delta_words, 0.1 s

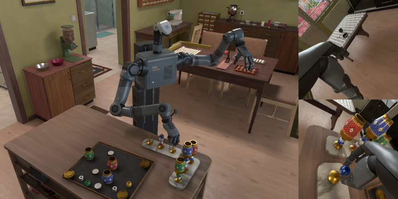R 163 930 1125, 0 100 0, 45 0 -89, 10, tips 17 27 123, 25 62 125, 6 45 64, -14 43 56. L 653 575 1534, 0 100 0, -49 0 87, 96, tips 17 13 122, 29 -106 123, 6 -107 125, -18 -107 121. Camera 1020, 1 49 87, 100 -2 0

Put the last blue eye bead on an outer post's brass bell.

R down 2 close 10t503514496i499486495m500500500r500500500
